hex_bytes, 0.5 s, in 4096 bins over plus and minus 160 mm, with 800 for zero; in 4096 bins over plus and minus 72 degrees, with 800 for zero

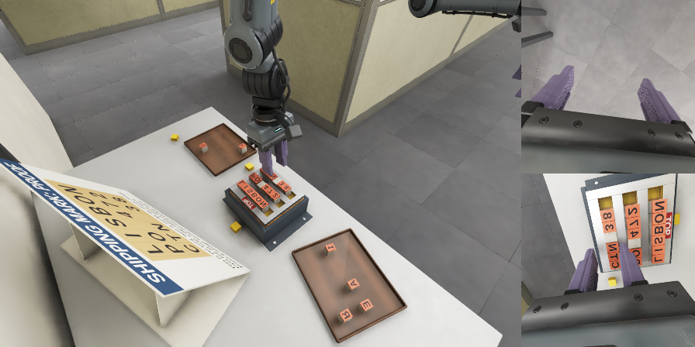R 25 438 423, 10 99 -11, -76 0 -65, 34. L 665 344 607, 0 100 0, 50 0 87, 94. Camera 561, -1 74 67, 100 2 0

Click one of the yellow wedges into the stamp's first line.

27377593A7FD9B57F2A42800800800800800800000
